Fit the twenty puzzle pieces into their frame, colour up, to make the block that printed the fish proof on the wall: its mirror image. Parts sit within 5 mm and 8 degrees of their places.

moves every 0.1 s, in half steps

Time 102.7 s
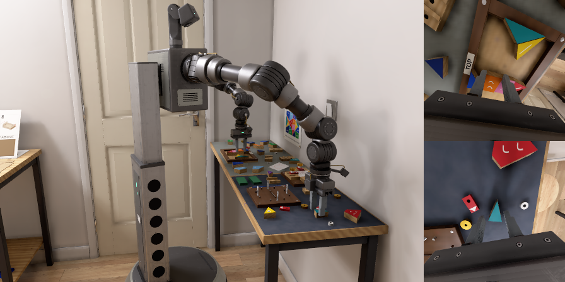C513 R587627512500600500526500404041e542514513 L536624701500600500404500474035e513527750

hold
hold
hold
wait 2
R498488501 L501494502500498500500
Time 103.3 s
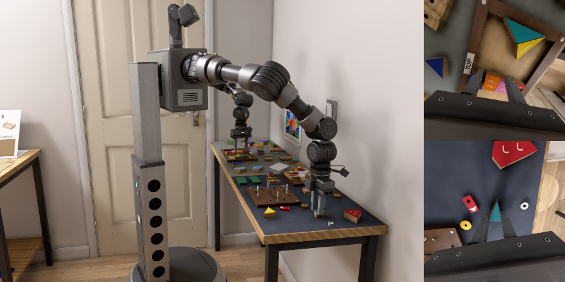C513 R587628512500600500526500404027e542514513 L536624701500600500404500474049e513527750

R499472503 L501482502498494501500
R496448506500494500500 L507470505497486499521
R494428514500484500500 L514464515495478498500
R488420535500476500500 L523466524494470496500
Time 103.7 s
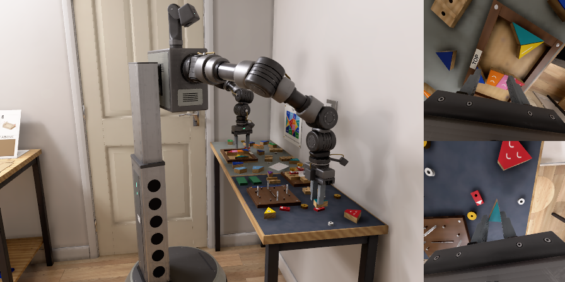C513 R586616514500600500533500406027e537511509 L539618703501600498407500463065e513524752

R479422562500470500500 L533470535494464496500
R470440584501468502500 L540476540492462497500
R465466600501468502500 L544482543492462497500e482486531
R464486607501468502500 L545488542493462495500e486490525
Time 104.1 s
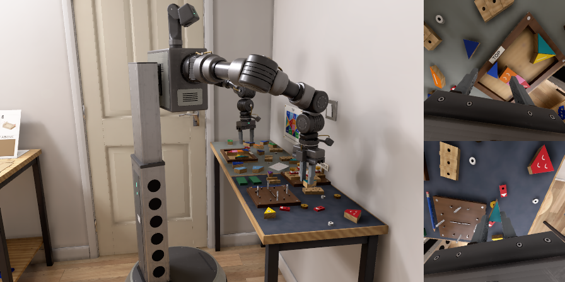C513 R580606531500600500553500415027e532508506 L547613711505600493420500439070e509521759

R461496611501468502500 L546490544495462494500
R461500611501468502500 L546492544495464494500
R459502612500468500500 L546494544495462494500
R461500611500468500500e555500535 L544496543495462494500
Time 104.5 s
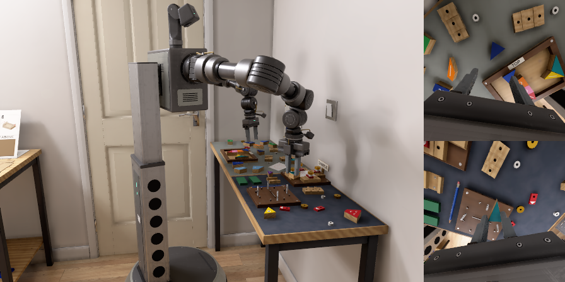C513 R572606554500600500571500429027e539509510 L556612720511599491439500420070e507521763

R461500611501468502500e565496546 L544496545496462493500
R463498610501468502500e570500557 L544498545496462491500
R462500608501468502500 L544500543496462491500
R461500611500466500500 L546500544496462491500
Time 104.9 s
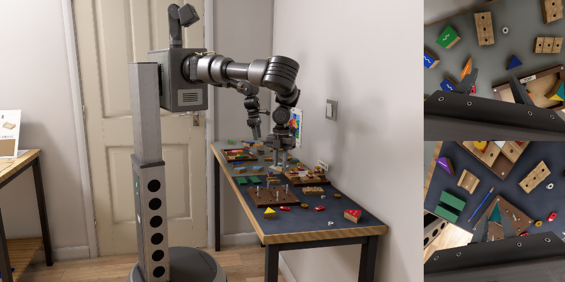C513 R565606576500600500585500447027e552509521 L565611729518598492463499407070e505522765

R461500611500468500500 L546498544498464492500
R461500611500468500500 L546502544498462492500
R462500608503468501500 L545502542498462492500
R460500609501468502500e568510625 L544504543500462491500
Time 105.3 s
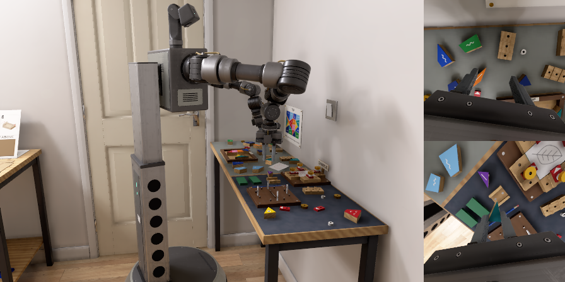C513 R557606598500600500595500468027e568512541 L575612738525597496489499401070e505524764

R461498611500468500500e565504640 L545504542500462491500
R459498612500468500500e557486657 L545506542500462491500
R461500611500468500500e543488655 L544508545502462490500
R463500610500468500500e527496650 L544512543503464492500
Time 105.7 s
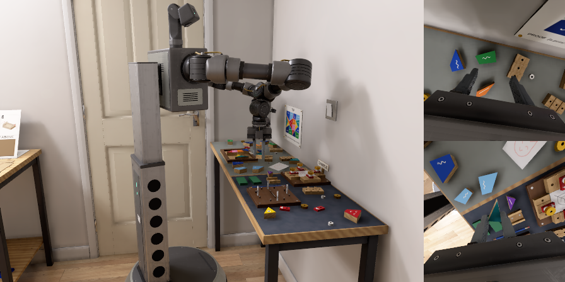C513 R549606621500600499600500490027e580511572 L584613747531595504515500401070e507526760

R462500608501468502500e512506637 L545516540503464492500
R462500608501468502500e499502639 L540520536503464492500
R460502609502468499500e491484645 L533524531503466492500
R460504609502468499500e480484639 L521528521504474494500
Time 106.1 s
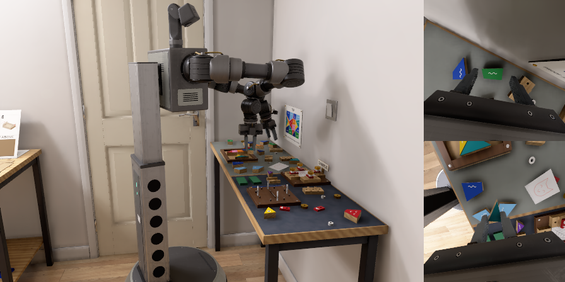C513 R542606643500600500599500513027e581511602 L592618753533594513539499408070e512530751

R461504611500468500500 L511524513502482495500
R460506609500468500500 L503516505503488496500
R462508608502468499500
R463514605502468499500 L501502497
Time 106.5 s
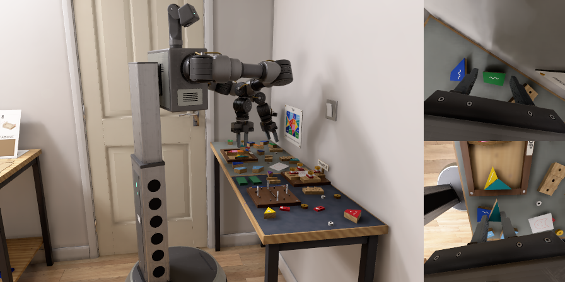C513 R534608666500600500594500535027e574511626 L593621755534593517546500411070e513533747

R462516608501468502500e452512593
R465522600500470500500e450512585
R468528589502472499500e451514573
R475534566502478499500e460530551
